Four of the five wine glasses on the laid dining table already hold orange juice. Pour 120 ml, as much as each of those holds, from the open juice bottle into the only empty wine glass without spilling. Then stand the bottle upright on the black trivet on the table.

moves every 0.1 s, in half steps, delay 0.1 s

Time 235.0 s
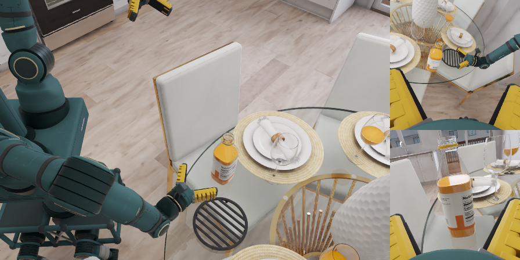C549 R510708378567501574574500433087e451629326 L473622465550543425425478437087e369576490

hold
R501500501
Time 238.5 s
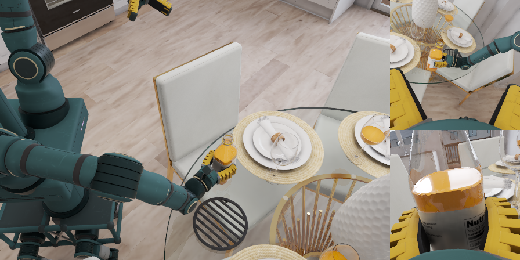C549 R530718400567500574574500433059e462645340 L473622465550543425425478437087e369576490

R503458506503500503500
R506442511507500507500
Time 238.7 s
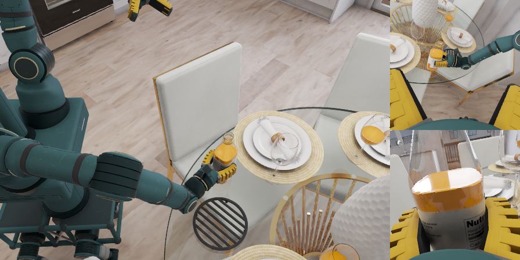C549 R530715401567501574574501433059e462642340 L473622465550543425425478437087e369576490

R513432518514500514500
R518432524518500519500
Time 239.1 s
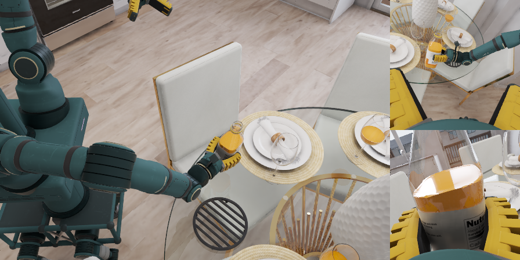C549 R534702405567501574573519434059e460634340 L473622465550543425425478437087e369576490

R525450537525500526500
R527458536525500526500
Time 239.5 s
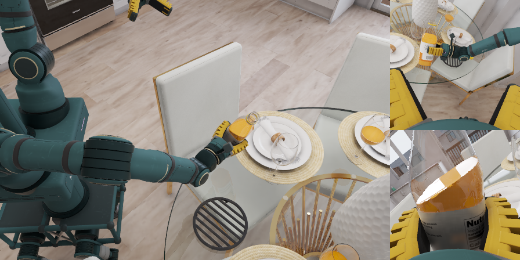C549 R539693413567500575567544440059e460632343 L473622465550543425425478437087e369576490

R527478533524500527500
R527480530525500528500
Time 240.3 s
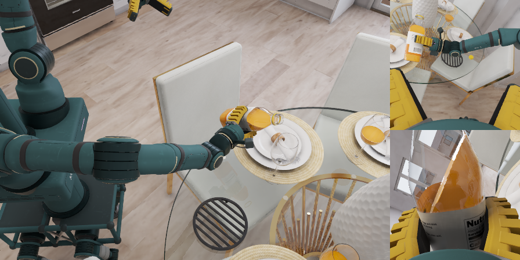C549 R549690423567500574543582462059e462638347 L473622466550543425425478437087e369576490

R510502501517500517500
R507504499514500514500
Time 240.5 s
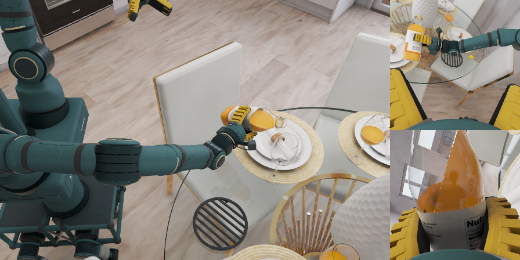C549 R551690423567500574535588468059e463640347 L473622466550543425425478437087e369576490

R504502496511500511500
R503500497507500507500
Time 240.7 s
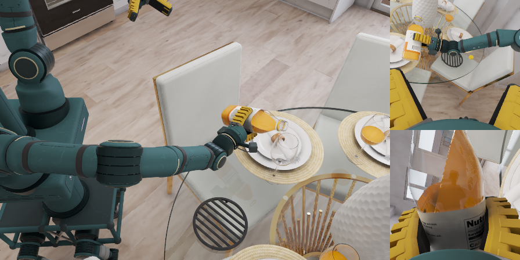C549 R551691423567500574532590471059e463641346 L473622466550543425425478437087e369576490

R501498499504500504500
hold
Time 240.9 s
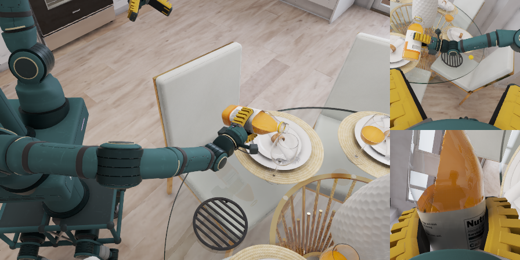C549 R552691422567500574530591473059e463641346 L473622465550543425425478437087e369576490

hold
hold
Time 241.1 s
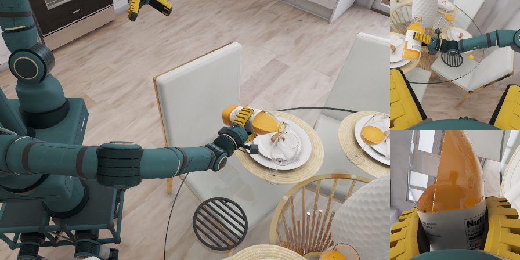C549 R552691422567500574530592473059e463642346 L473622466550543425425478437087e369576490

hold
hold
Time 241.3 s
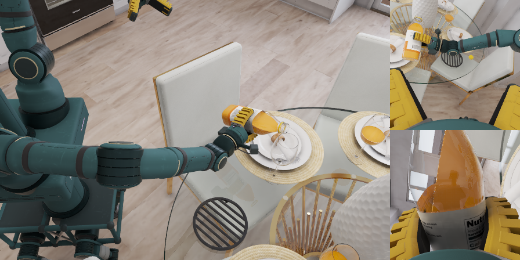C549 R552691422567500574530592473059e463642346 L473622465550543425425478437087e369576490

R497496500
hold
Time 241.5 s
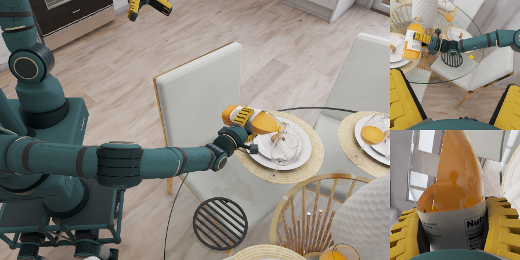C549 R552691422567500574530592473059e463641346 L473622466550543425425478437087e369576490

hold
hold
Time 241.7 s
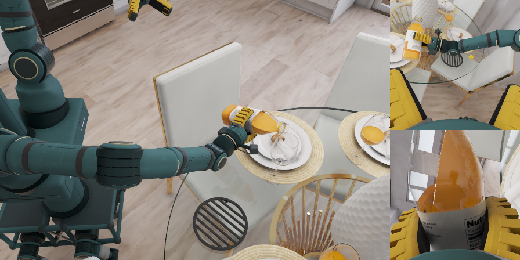C549 R552691422567500574530592473059e463641346 L473622466550543425425478437087e369576490

hold
hold
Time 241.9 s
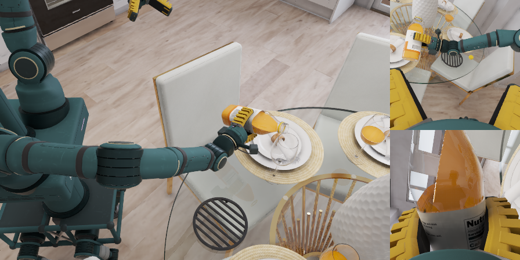C549 R552691422567500574530592473059e463641346 L473622466550543425425478437087e369576490

R499496501501500501500
R499494501503500503500
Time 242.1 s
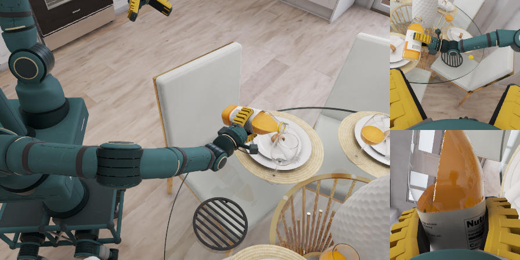C549 R552691422567500574530592473059e463641346 L473622466550543425425478437087e369576490

R499492501504500504500
R497492500506500506500
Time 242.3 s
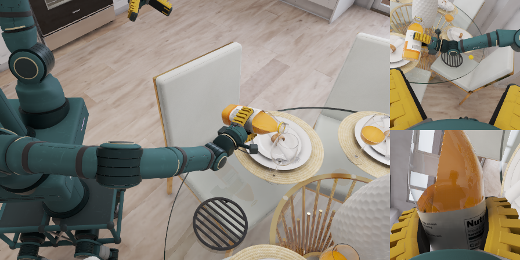C549 R551691423567500574528592474059e463641346 L473622466550543425425478437087e369576490

R496490501508500506500
R496490501508500506500
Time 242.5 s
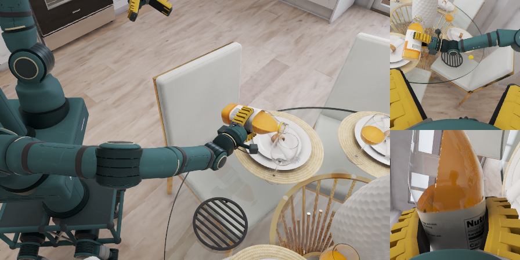C549 R551690423567500574527593475059e463641346 L473622466550543425425478437087e369576490

R499488501506500506500
R499488501506500506500
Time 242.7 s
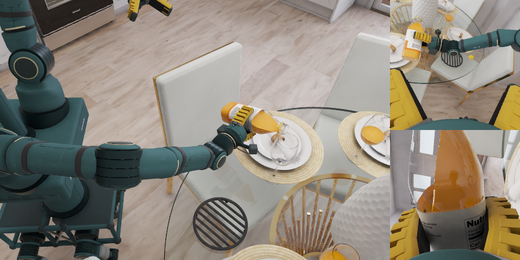C549 R551690423567500574525594478059e463641345 L473622466550543425425478437087e369576490

R499486501507500507500
R499488501507500507500
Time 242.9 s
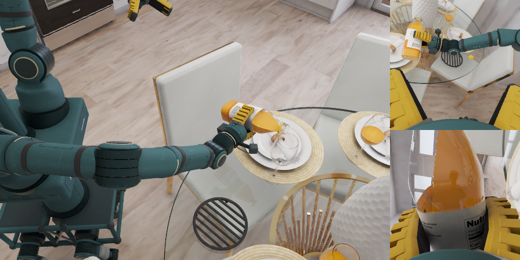C549 R551688423567500574522596480059e463640345 L473622466550543425425478437087e369576490

R499488501506500506500
R496492501506500506500
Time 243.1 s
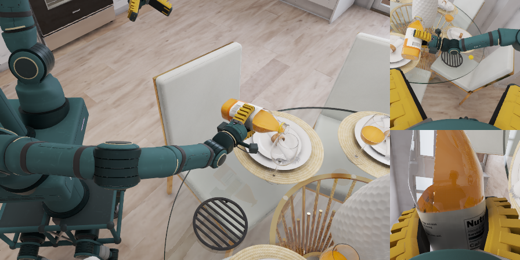C549 R551687423567500574520596482059e463640345 L473622465550543425425478437087e369576490

R497492500506500506500
R499492501506500506500e499492504
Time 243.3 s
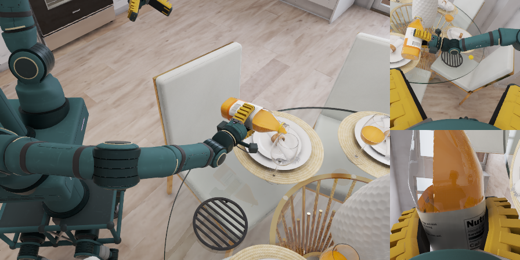C549 R551687423567500574518597483059e462639345 L473622466550543425425478437087e369576490

R500490500504500504500
R499490501504500504500
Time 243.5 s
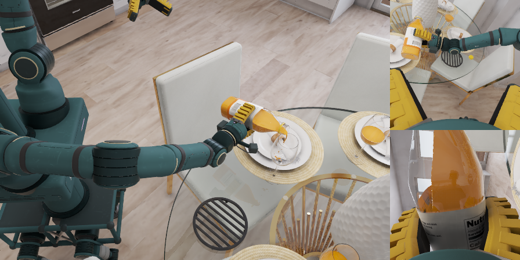C549 R551686423567500574516598485059e462638345 L473622466550543425425478437087e369576490

R499490499
R499492499503500503500
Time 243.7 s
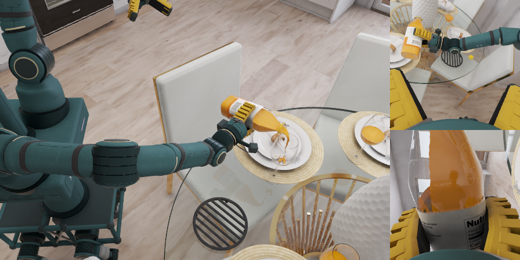C549 R551686423567500574515598486059e462638345 L473622466550543425425478437087e369576490

R500492500504500504500
R499492501
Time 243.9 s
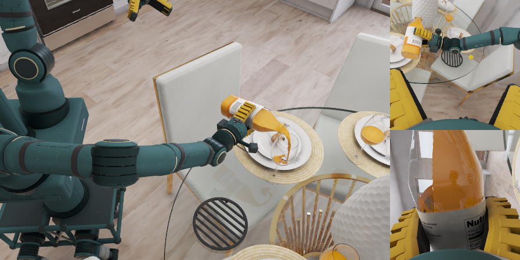C549 R551685423567500574514598487059e462638345 L473622465550543425425478437087e369576490

R499494501504500501500
R500494500
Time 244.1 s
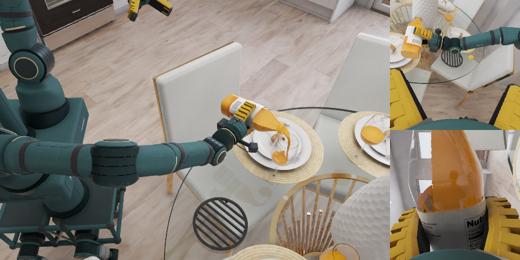C549 R550685423567500574513598488059e462638345 L473622466550543425425478437087e369576490

hold
R500494500501500501500
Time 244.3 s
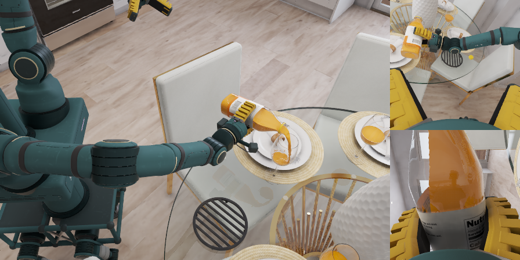C549 R551685423567500574513598489059e462638344 L473622465550543425425478437087e369576490

R497494500503500503500
hold
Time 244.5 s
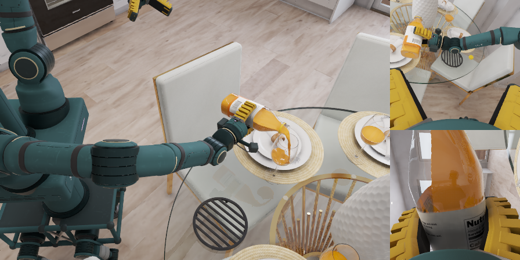C549 R551684423567500574512599489059e462637344 L473622466550543425425478437087e369576490

hold
R500496500
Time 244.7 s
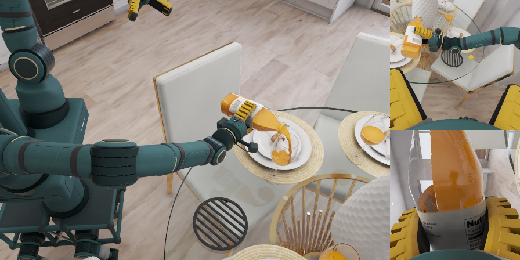C549 R550684423567500574512599489059e462637344 L473622465550543425425478437087e369576490

R500496500501500501500
hold
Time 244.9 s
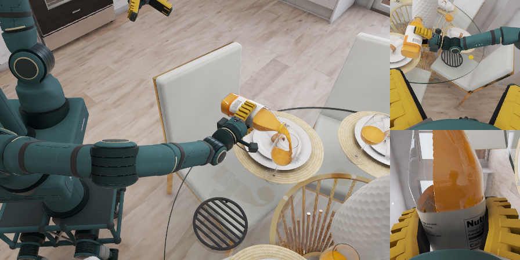C549 R551684423567500574512599489059e462637344 L473622466550543425425478437087e369576490

hold
R499496501
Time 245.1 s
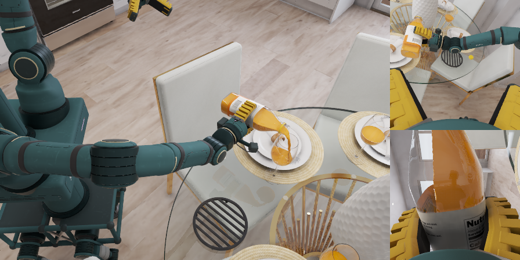C549 R551684423567500574511599490059e462637344 L473622466550543425425478437087e369576490

hold
R499496501503500500500
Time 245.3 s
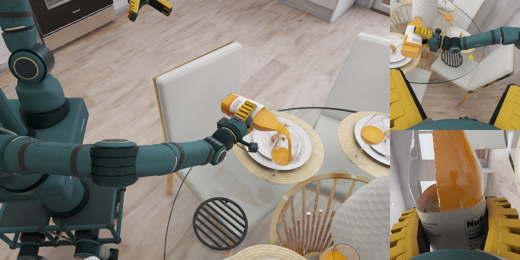C549 R551684423567500574511599490059e462637344 L473622465550543425425478437087e369576490

hold
R499496499501500501500
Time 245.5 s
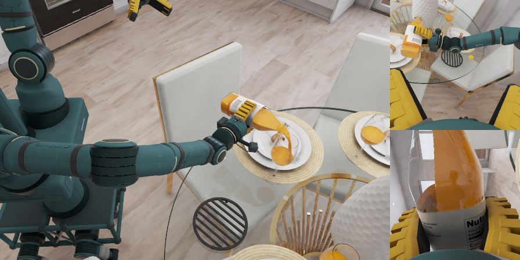C549 R550684423567500574511599491059e462638344 L473622466550543425425478437087e369576490

hold
hold
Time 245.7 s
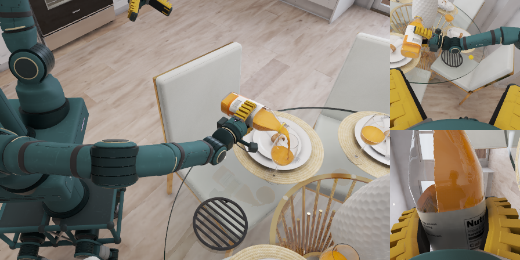C549 R550684423567500574511599490059e462637344 L473622466550543425425478437087e369576490

R500498500
hold
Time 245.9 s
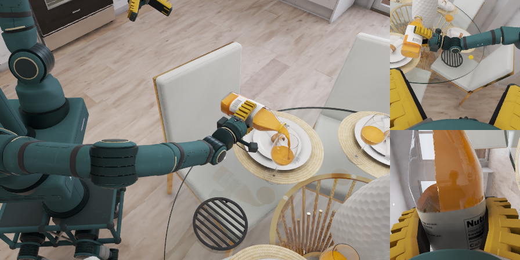C549 R550684423567500574511599490059e462637344 L473622466550543425425478437087e369576490

hold
hold
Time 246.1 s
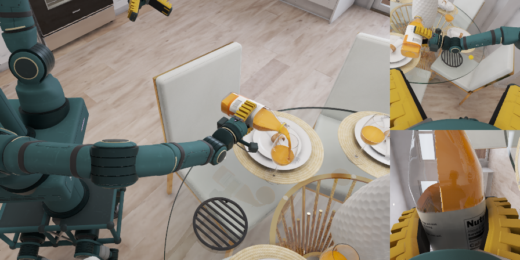C549 R551684423567500574511599490059e462637344 L473622466550543425425478437087e369576490

R500500500499500499500
R500502500497500494500
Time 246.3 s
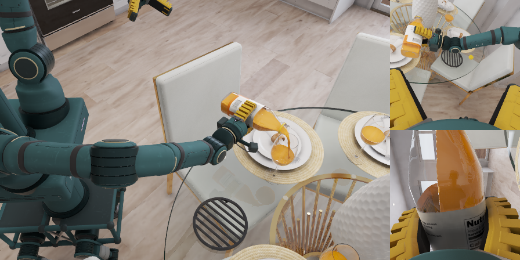C549 R551684423567500574511599490059e462637344 L473622465550543425425478437087e369576490

R500508500494500491500
R500514500492500489500
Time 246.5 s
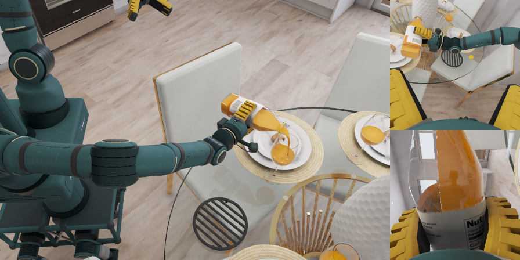C549 R551685423567500574514598488059e462638345 L473622466550543425425478437087e369576490

R500518497486500486500
R500520497485500481500
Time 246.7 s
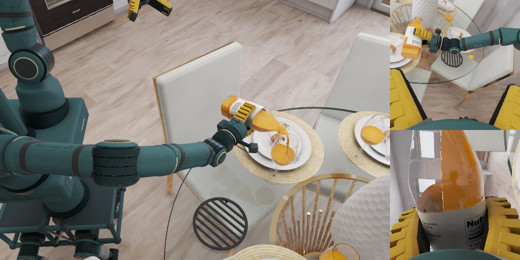C549 R551687423567500574519597483059e462639345 L473622466550543425425478437087e369576490

R503518497486500483500
R503518497487500484500
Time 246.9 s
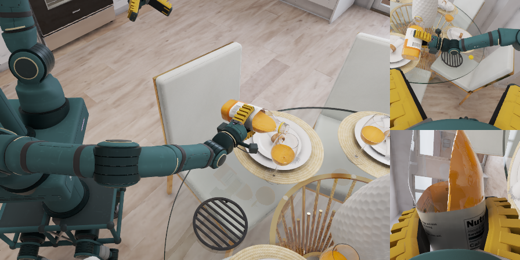C549 R551690423567500574525594477059e463640346 L473622465550543425425478437087e369576490

R503510497490500487500
R503506497493500493500
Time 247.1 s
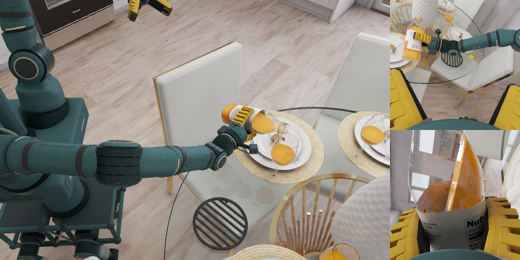C549 R551691423567500574529592474059e463641346 L473622466550543425425478437087e369576490

R501500499497500497500
hold
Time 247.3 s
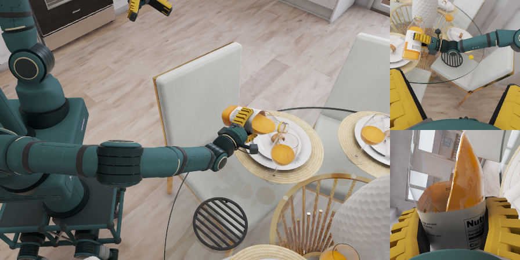C549 R552692422567500574531591472059e463641347 L473622465550543425425478437087e369576490

hold
hold
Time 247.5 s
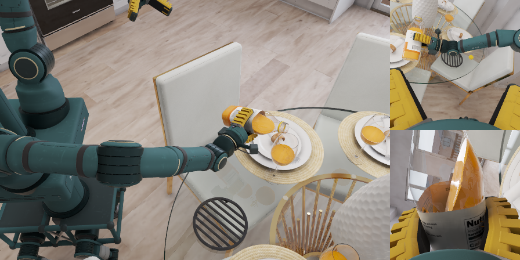C549 R552692422567500574531591472059e463641347 L473622466550543425425478437087e369576490

R499496499497500497500
R497496500496500493500
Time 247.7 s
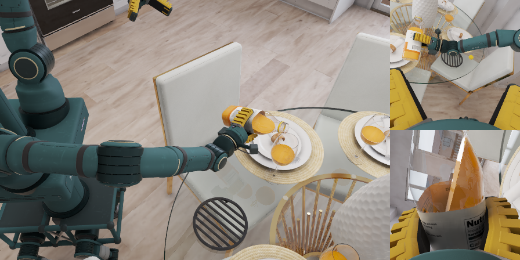C549 R552691422567500574532590471059e463641347 L473622466550543425425478437087e369576490

R496494499492500489500
R494494497489500486500
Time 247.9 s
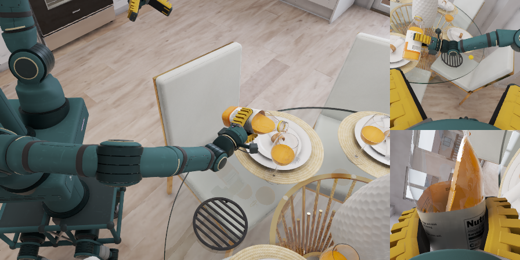C549 R551691422567500574536588468059e463641347 L473622465550543425425478437087e369576490

R492492489485500481500
R487492484480500477500
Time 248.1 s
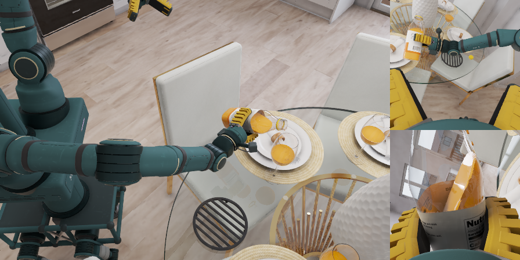C549 R551691422567500574540585464059e463640347 L473622466550543425425478437087e369576490

R485492473479500476500
R482492465476500473500
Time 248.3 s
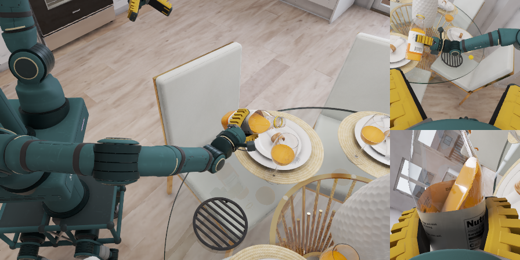C549 R549691420567500574547578458059e463638346 L473622465550543425425478437087e369576490

R479492450476500470500
R476496445476500470500
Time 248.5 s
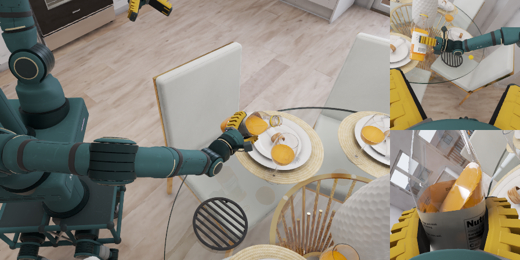C549 R548690416567500574554569451059e461636344 L473622466550543425425478437087e369576490

R475498435475500472500
R472498432476498473500
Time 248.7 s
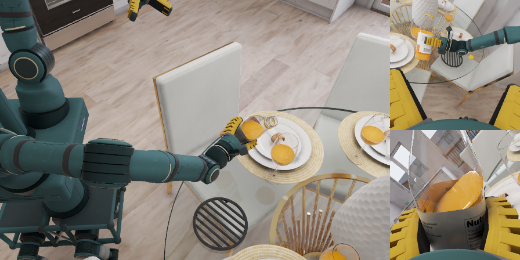C549 R544690407567500574562554444059e459632340 L473622465550543425425478437087e369576490

R471500422476500473500
R470504415476500470500
